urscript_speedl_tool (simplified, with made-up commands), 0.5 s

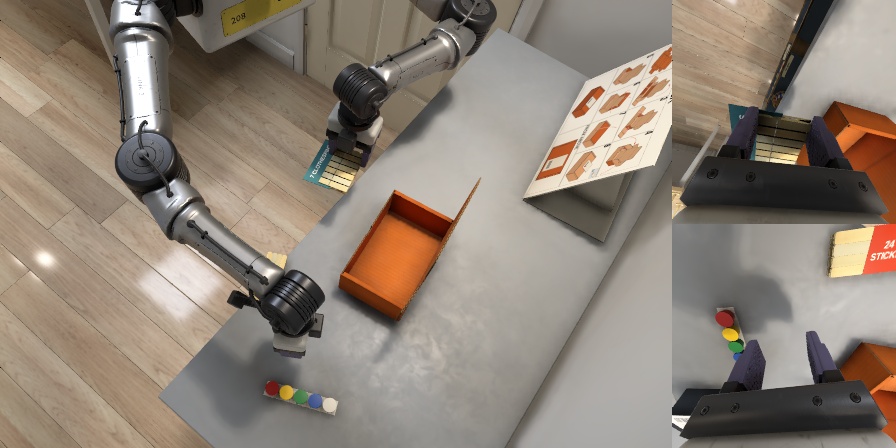R -19 957 280, 0 100 0, 13 0 99, 52. L 83 912 652, -1 100 -3, 92 0 -40, 59. Base. Camera 1893, 5 88 47, 100 -6 0

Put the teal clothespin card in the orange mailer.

right: speedl(in_tool([0.000, 0.000, 0.000, 0.00, 0.00, 0.00]), a=5)
right: rq_move(113)
left: speedl(in_tool([0.000, 0.000, 0.000, 0.00, 0.00, 0.00]), a=5)
left: rq_move(121)
set_base([0.227, 0.060, -0.214])
